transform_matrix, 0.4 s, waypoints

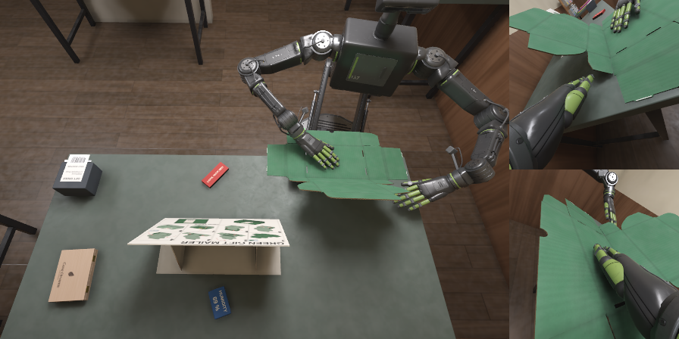R 432 -141 740, 12 28 -95, 37 88 30, 29, tips 55 103 75, 27 143 98, 5 153 102, -18 144 99, -40 123 85. L 542 245 782, 4 -9 -100, -45 89 -10, 29, tips 54 -105 75, 27 -144 97, 4 -153 102, -17 -145 98, -40 -123 85. Base. Camera 1069 -276 1763, -45 -10 -89, -22 97 1
right matrix: -0.920 0.372 0.125 0.432 0.392 0.877 0.276 -0.141 -0.007 0.303 -0.953 0.740; gripper: 0.029; thumb: 0.055 0.103 0.075; index: 0.027 0.143 0.098; middle: 0.005 0.153 0.102; ring: -0.018 0.144 0.099; little: -0.040 0.123 0.085
left matrix: -0.891 -0.452 0.042 0.542 -0.454 0.886 -0.088 0.245 0.003 -0.098 -0.995 0.782; gripper: 0.029; thumb: 0.054 -0.105 0.075; index: 0.027 -0.144 0.097; middle: 0.004 -0.153 0.102; ring: -0.017 -0.145 0.098; little: -0.040 -0.123 0.085
base: 0.000 0.000 0.000

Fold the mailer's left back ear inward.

right matrix: -0.921 0.379 0.087 0.430 0.389 0.892 0.232 -0.145 0.010 0.247 -0.969 0.728; gripper: 0.014; index: 0.027 0.142 0.099; middle: 0.002 0.139 0.116; ring: -0.017 0.143 0.099
left matrix: -0.868 -0.496 -0.009 0.489 -0.496 0.868 -0.002 0.217 0.009 0.003 -1.000 0.786; gripper: 0.030; thumb: 0.056 -0.104 0.075; ring: -0.017 -0.144 0.098
